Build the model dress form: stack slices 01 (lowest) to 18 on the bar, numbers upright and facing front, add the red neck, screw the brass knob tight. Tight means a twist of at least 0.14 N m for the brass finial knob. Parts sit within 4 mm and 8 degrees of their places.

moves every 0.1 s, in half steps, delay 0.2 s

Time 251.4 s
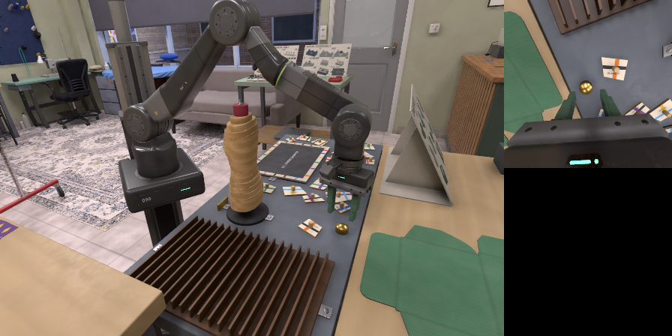C525 R550608397499600500423499564046e490496442

hold
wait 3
R499496502
hold
R497496500
hold
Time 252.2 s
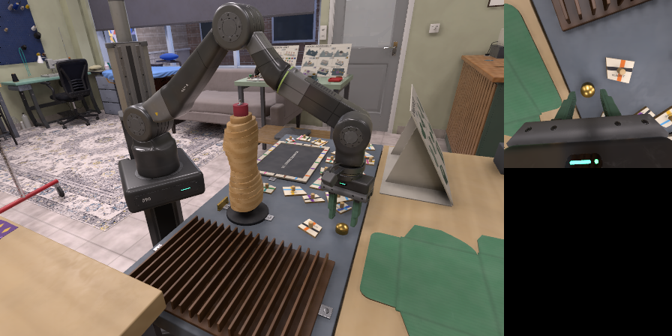C525 R551610397500600500423500564046e490496442

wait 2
R500514503
R500530503
R500536503
R499528502
R497516500
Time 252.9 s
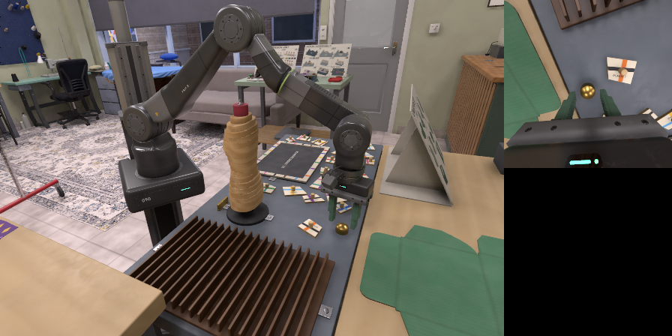C525 R551614397500600500423500564046e492499441

R497504500
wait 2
R497498500500500500460
R497498500500500500460
R499498502498500499460
hold
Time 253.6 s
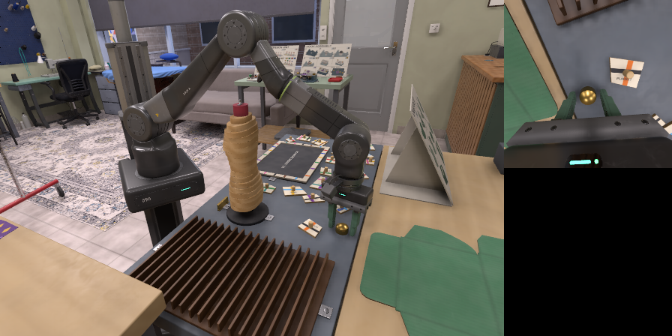C525 R551617397500600500423500564046e493500441

R499498502500500500490
R497498500500500500490
R497498500501500498490
hold
hold
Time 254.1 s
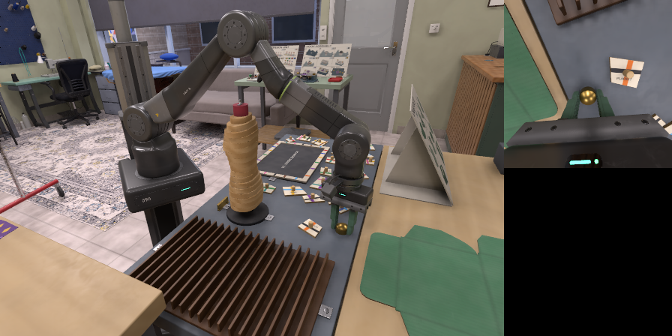C525 R551617397500600500423500564031e493500441

hold
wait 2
R497464500
R493426502500496500500
R478398508500484500500
R460392516500472500500
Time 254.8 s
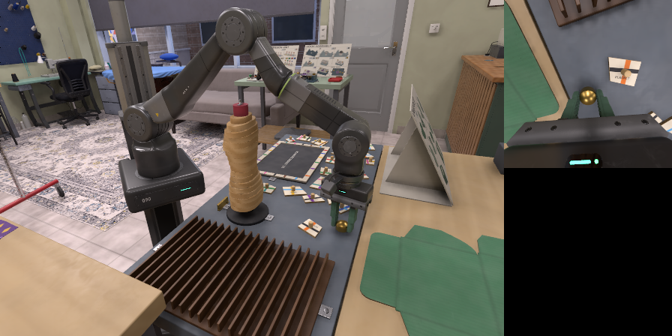C525 R550610397500600500422500563031e490496442

R446390520500464500500
R438392524502458501500
R434392526502454501500
R433392527502454501500
R431392529502454501500
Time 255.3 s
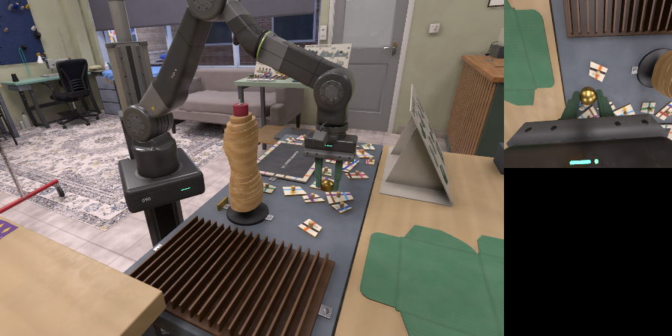C525 R539585401500600500407500537031e477480448

R431394529502454501500
R430394527500454503500
R429394529500454503500
R427396530500454500500
R426398532500452500500
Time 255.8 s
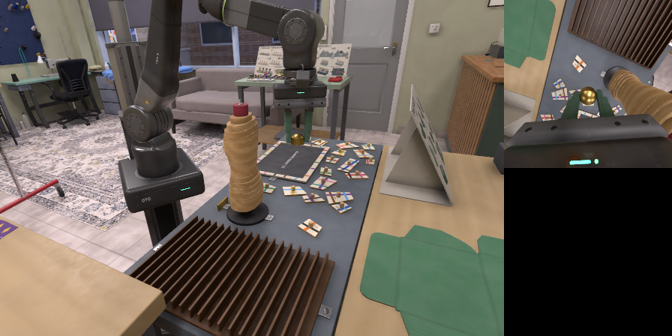C525 R521556408499600501400499496031e454463458

R423402532500452500500
R419408534500452500500
R420418532500456500500
R427430530500460500500
R440448525502468501500
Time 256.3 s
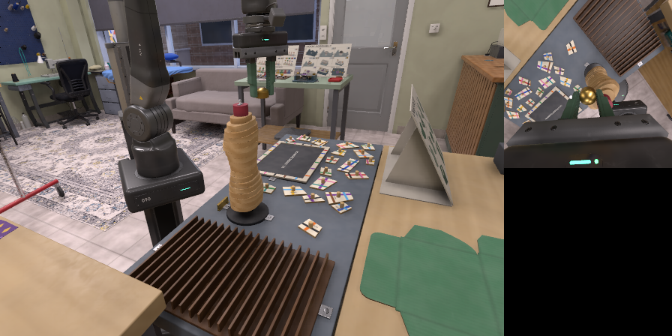C525 R501531417500600500411500454031e430454469

R452464520502476501500
R474486509502486501500
R492504504
R500512500
R500510500
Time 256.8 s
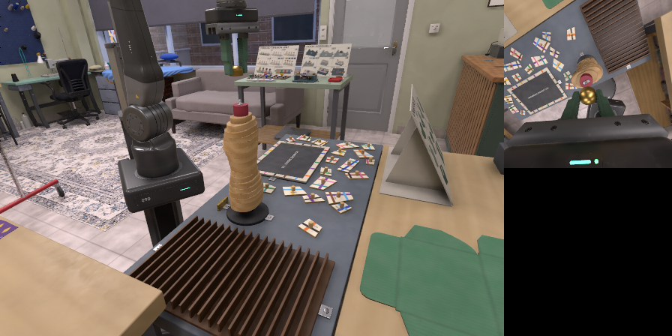C525 R489522422500600500424500435031e415452476

hold
R500504500
hold
hold
R497498500
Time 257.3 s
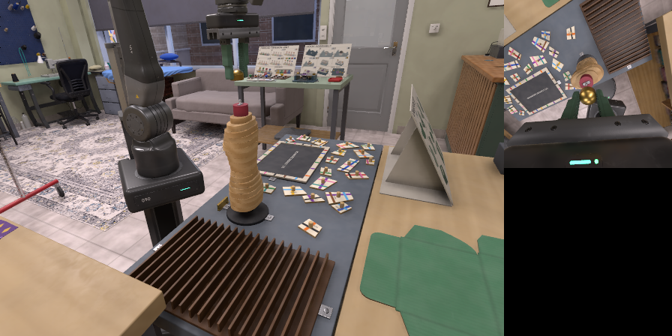C525 R489524422500600500424500435031e415452476

hold
R497502500
R502518501
R503534503
R503540503
R502536501
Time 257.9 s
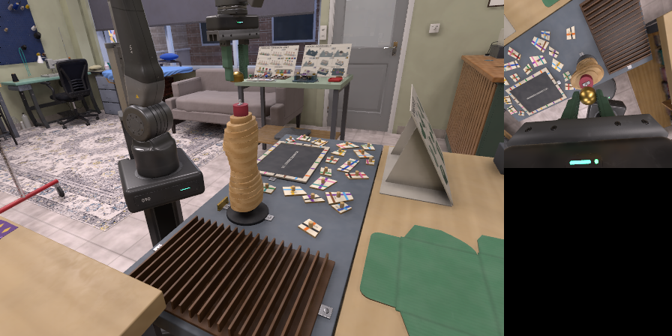C525 R489526422500600500424500435031e416452475

R500526500
R500516500
hold
hold
R497498500
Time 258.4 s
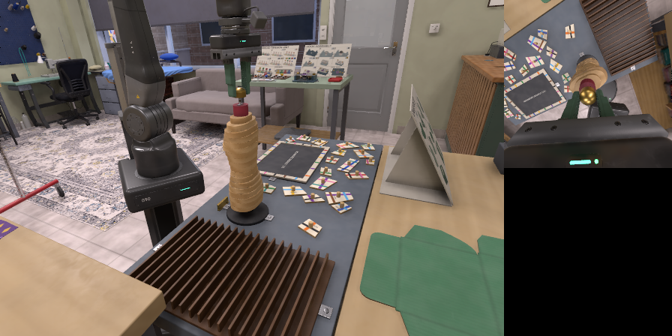C525 R490534422500600500424500435031e418452475

hold
hold
hold
R500500500
hold
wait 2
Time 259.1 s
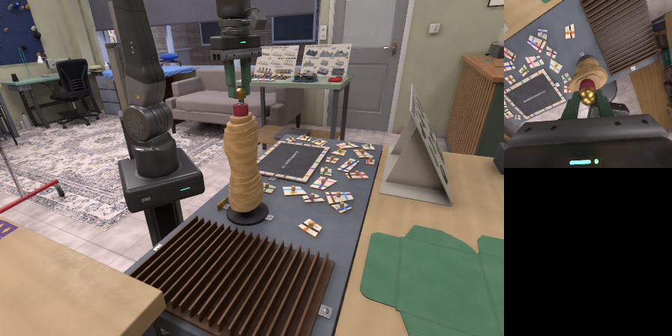C525 R490534422500600500424500435031e417452475

R498502499
R498504499
R500506500
R499506502
R499508502
R497510500
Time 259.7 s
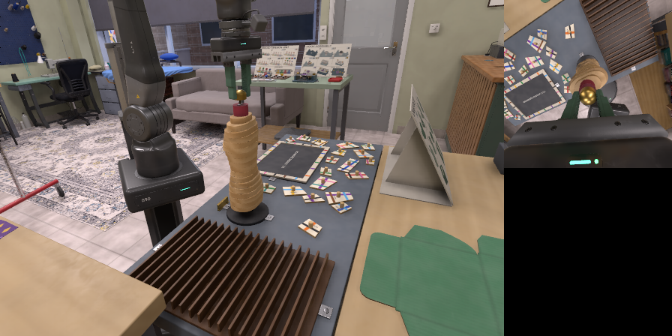C525 R490535422500600500424500435031e418452475

R498508499
hold
hold
R498500499498544499500
R498500499498586499500
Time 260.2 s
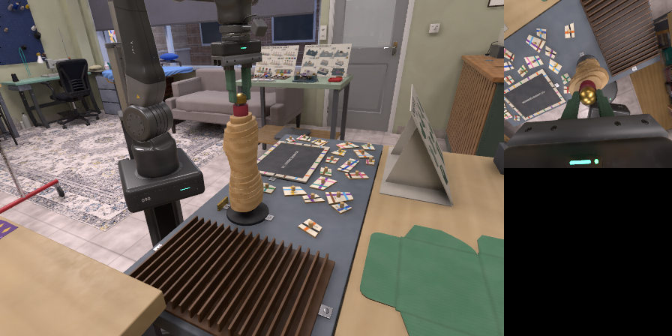C525 R490537422500600500424500435031e418452474

R498500499500604500500
R498500499500606500500
R498500499500606500500
R498500499500606500500
R498500499500606500500
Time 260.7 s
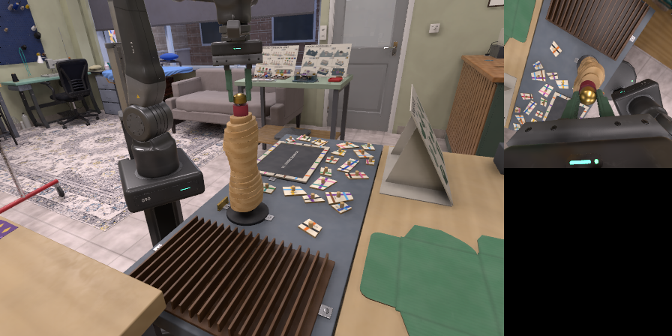C525 R490537422500600500400500500031e418452475

R498500499499604502500
R498500499499604502500
R498500499500606500500
R498500499500606500500
R498500499500606500500
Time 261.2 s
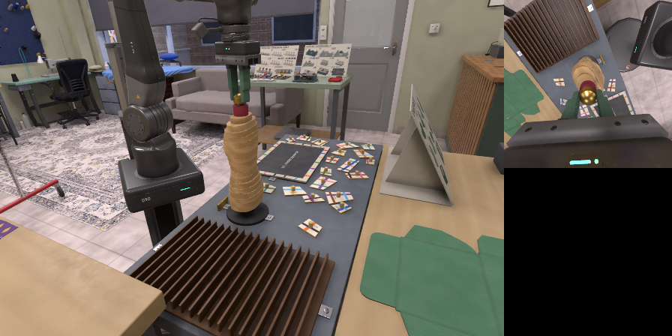C525 R490537422500600500452500588031e418452475

R498500499500606500500
R498500499500606500500
R498500499500604500500
R498500499500604500500
R498500499499606502500
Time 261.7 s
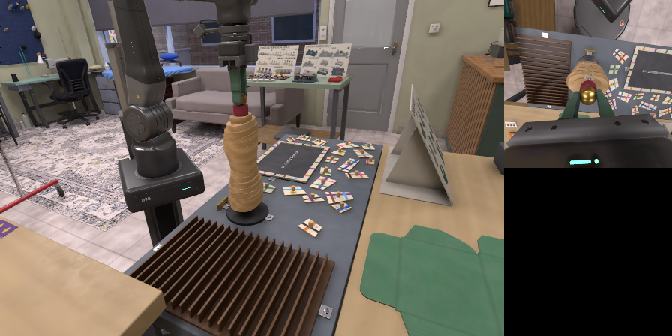C525 R490537422500600500546500589031e418452474

R498500499499606502500
R498500499500606500500
R498500499500606500500
R498500499500606500500
R498500499500606500500
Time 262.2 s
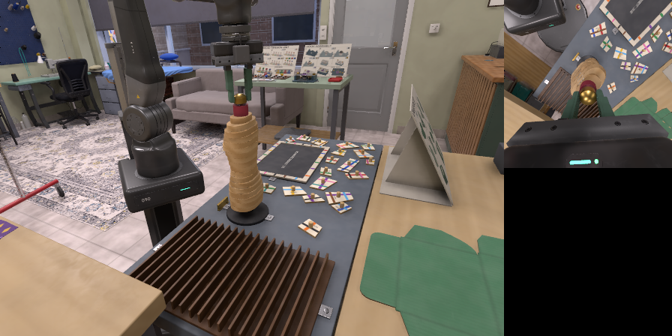C525 R490537422500600500599500512031e418452474

R498500499499606502500
R498500499499604502500
R498500499500604500500
R498500499500606500500
R498500499500606500500
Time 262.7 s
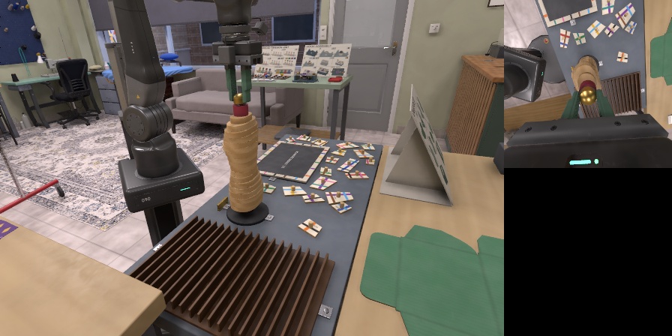C525 R490537422500600500566500425031e418452474

R498500499500598500500
R498498499500562500500
R498498499500524500500
hold
hold
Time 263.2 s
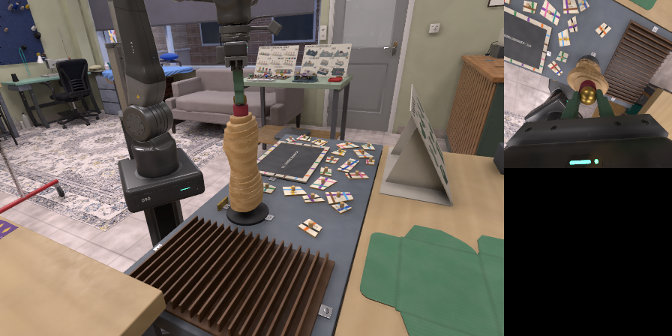C525 R490537422500600500496500400031e418452474

R498500499500498500510
R498500499500498500509
hold
R498500499500500500500
hold
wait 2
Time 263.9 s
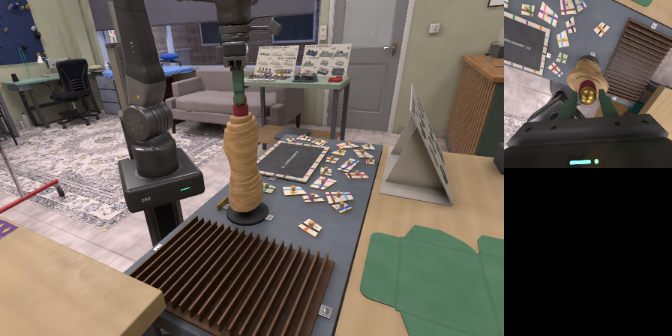C525 R490537422500600500495500400040e418452474

hold
R499498502500456500500
R500498500500414500500
R500500500500396500500
R498500499500394500500
R497500500500394500500
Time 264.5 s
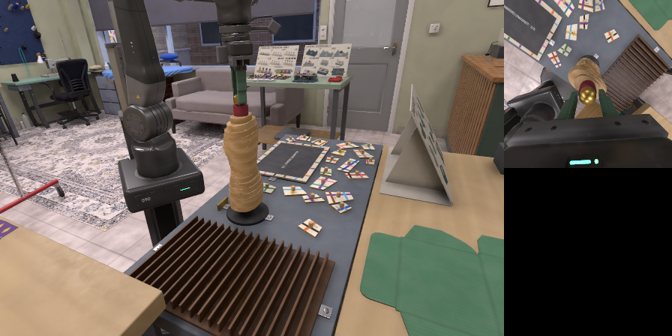C525 R490537422500600500544500410040e418452474

R499498502500394500500
R499498502500394500500
R498500499502394501500
R498500499502394501500
R500500500501394498500
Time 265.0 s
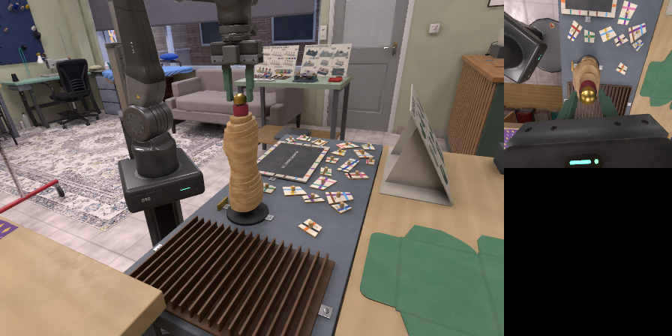C525 R490537422500600500599500487040e418452474

R499498502501394498500
R497500500500394500500
R498500499500394500500
R500500500500396500500
R500498500500396500500
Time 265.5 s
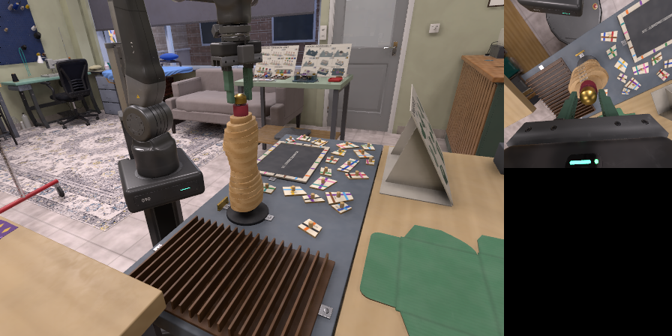C525 R490537422500600500566500575040e418452474

R499500502500394500500
R497500500500394500500
R497500500500394500500
R498498499500394500500
R500498500500394500500
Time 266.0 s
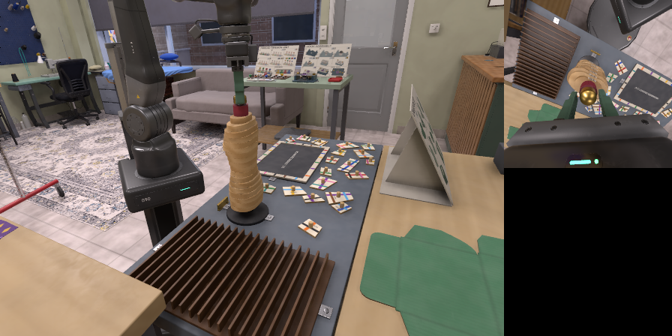C525 R490537422500600500475500597040e418452474

R500500500500394500500
R499500502500394500500
R497500500501394498500
R497498500501394498500
R498498499500394500500
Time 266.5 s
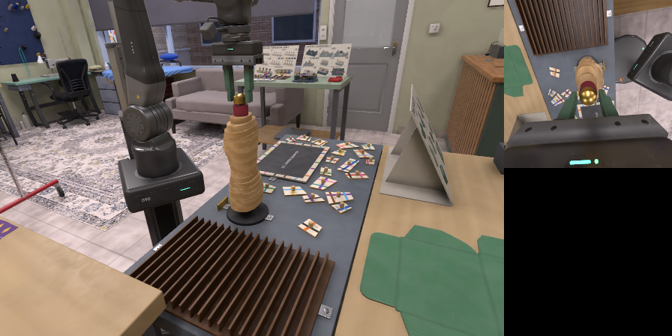C525 R490537422500600500406500533040e418452474

R500500500500394500500
R500500500500396500500
R500500500500402500500
R499498502500438500500
R497500500500476500500
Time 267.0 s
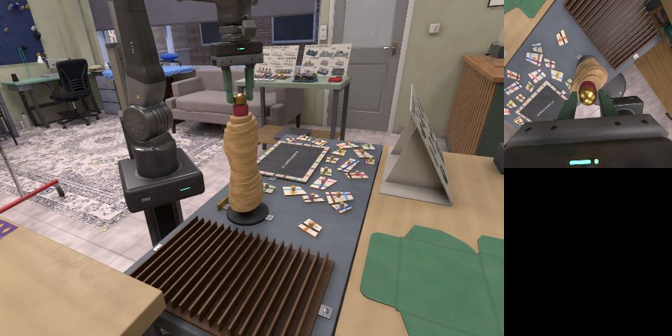C525 R490537422500600500414500449040e418452474

hold
hold
R500498500501502498460
hold
hold
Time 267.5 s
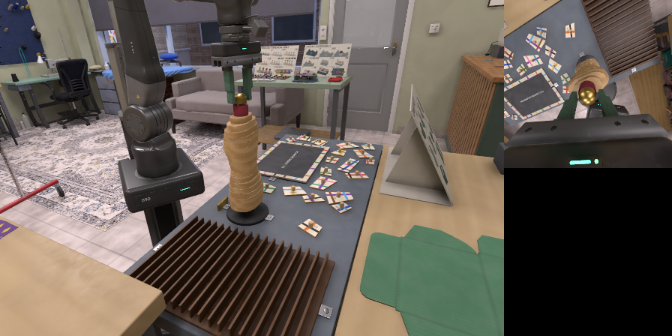C525 R490537422500600500425500434040e418452474

hold
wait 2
R497500500499544502500
R497500500499586502500
R497500500500604500500
R498500499499606502500
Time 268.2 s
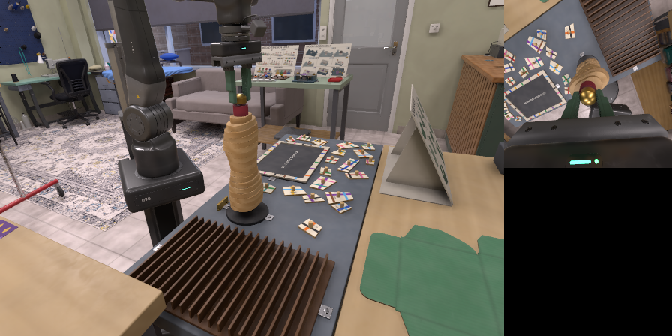C525 R490537422500600500412500452031e418452474

R498500499499606502500
R498500499500606500500
R500500500500606500500
R500500500499606502500
R500500500500606500500
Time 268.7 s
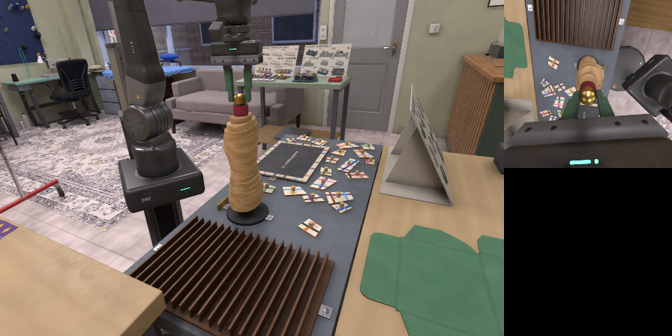C525 R490537422500600500407500536031e418452474

R500500500500606500500
R500500500500606500500
R500500500500606500500
R498500499500606500500
R498500499500606500500
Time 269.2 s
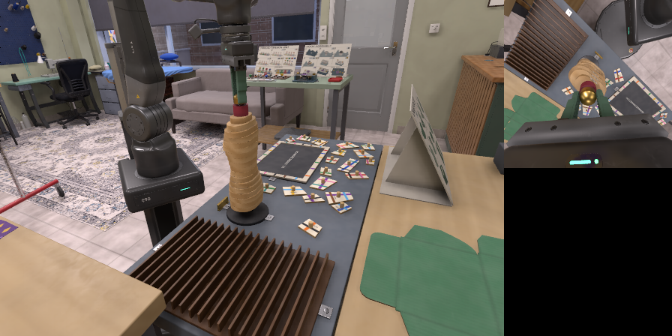C525 R490537422500600500488500599031e418452475

R498500499500606500500
R498500499500606500500
R498500499500606500500
R498500499500606500500
R498500499500606500500
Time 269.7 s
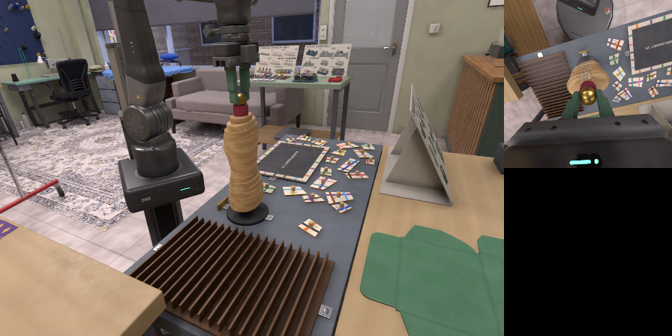C525 R490537422500600500569500573031e418452475

R498500499499606502500
R498500499499606502500
R498500499500606500500
R498500499500606500500
R498500499500606500500
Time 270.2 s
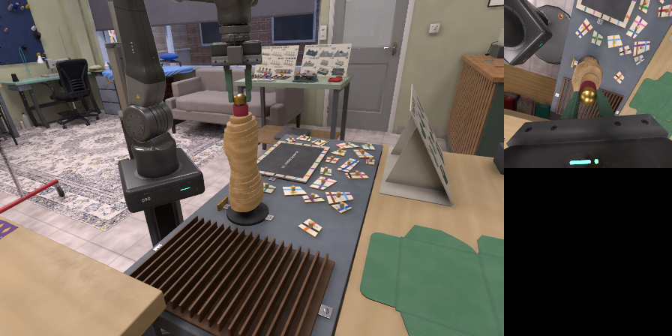C525 R490537422500600500599500483031e418452474

R498500499500606500500
R498500499500606500500
R498500499500606500500
R498500499500598500500
R498500499500562500500
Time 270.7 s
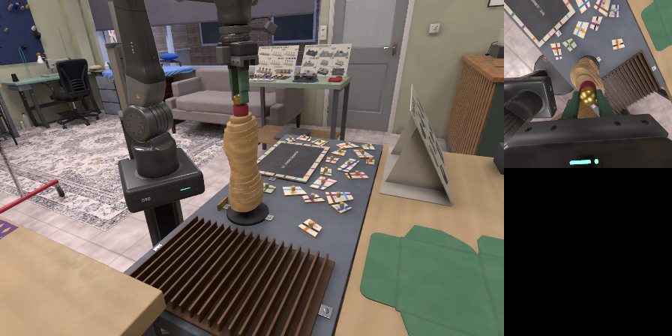C525 R490537422500600500532500405031e418452474

R498500499500524500500
hold
hold
R498500499500500500510
R498500499500500500509
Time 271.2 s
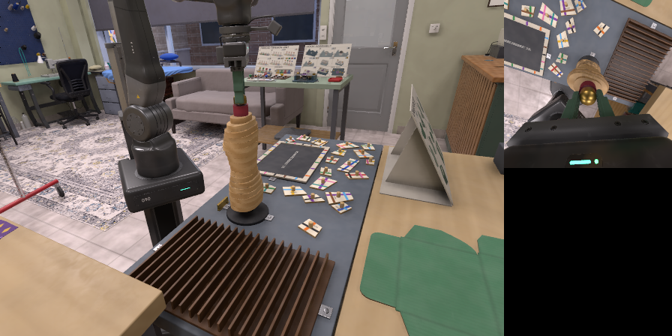C525 R490537422500600500495500400031e418452474

hold
hold
R497500500
hold
hold
hold
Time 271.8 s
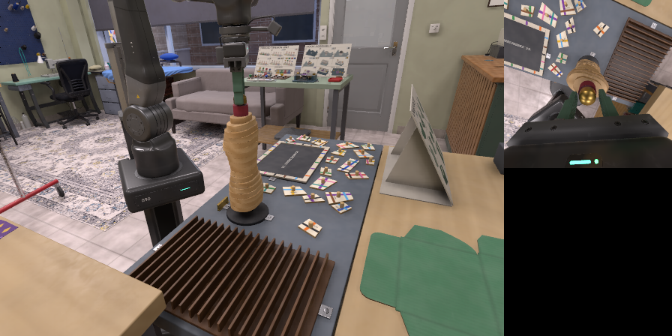C525 R490537422500600500495500400040e418452474

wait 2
R500500500500456500500
R500500500500412500500
R499500502500394500500
R497498500500394500500
R497498500500394500500
R498500499500394500500
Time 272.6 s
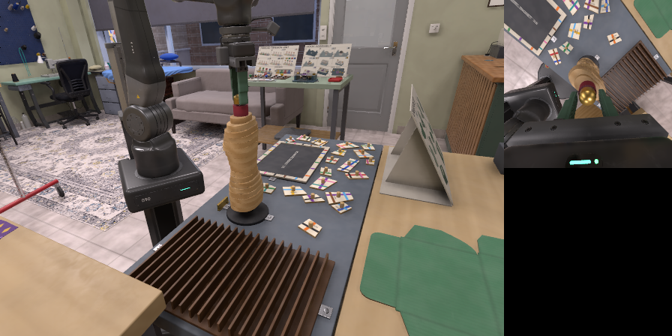C525 R490537422500600500544500410040e418452474

R500500500500394500500
R500500500500394500500
R499498502500394500500
R497500500502396501500
R497500500502396501500
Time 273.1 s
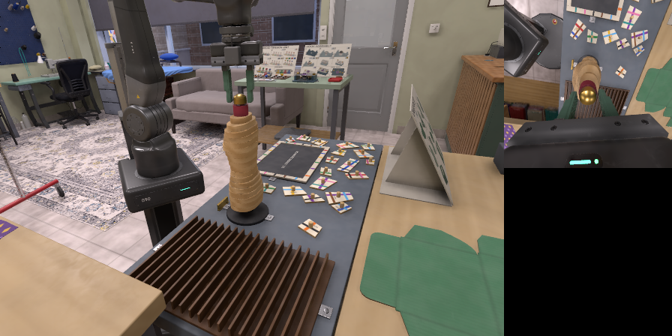C525 R490537422500600500599500487040e418452474

R500500500500394500500
R500498500500394500500
R498498499500394500500
R498500499501394498500
R499500502501394498500
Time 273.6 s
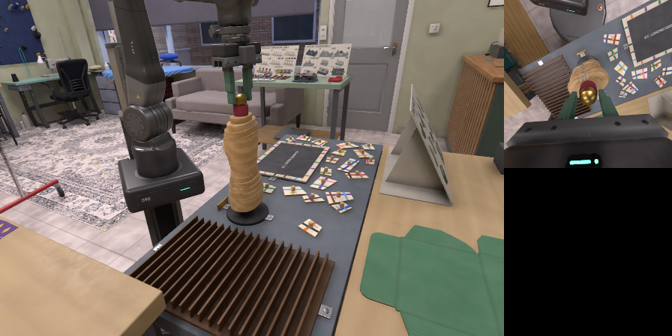C525 R490537422500600500567500575040e418452474

R499500502500394500500
R500498500500394500500
R498500499500394500500
R498500499500394500500
R497500500500394500500
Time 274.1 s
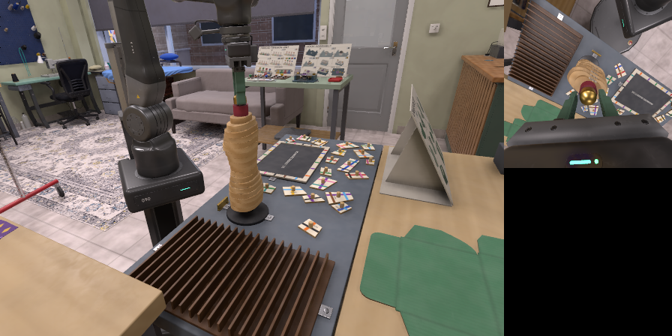C525 R490537422500600500475500597040e418452474

R499498502500394500500
R499498502500394500500
R500500500501394498500
R498500499501394498500
R498500499500394500500
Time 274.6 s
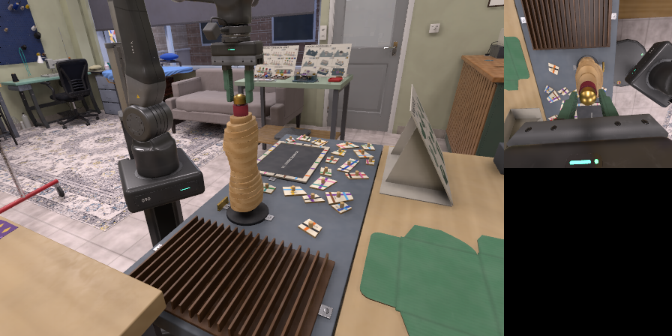C525 R490537422500600500406500533040e418452474

R499498502500394500500
R499500502501402498500
R498500499501438498500
hold
hold
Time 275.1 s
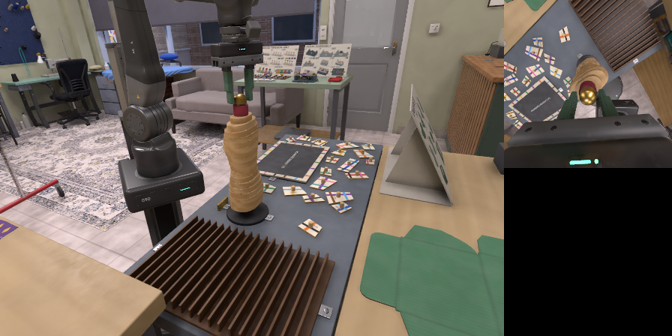C525 R490537422500600500419500442040e418452474

R499498502
R499498502498500499500
hold
R498500499500500500460
hold
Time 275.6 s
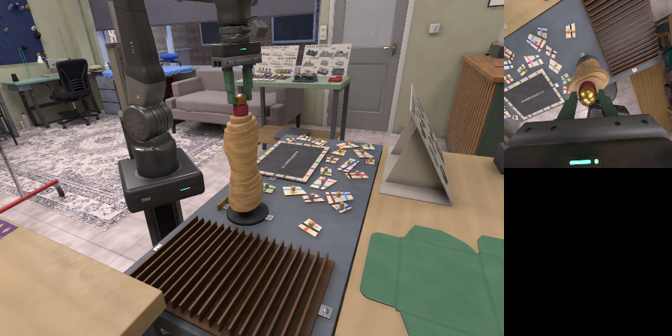C525 R490537422500600500425500434040e418452474

hold
hold
hold
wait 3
R497498500500544500500
R497500500499588502500
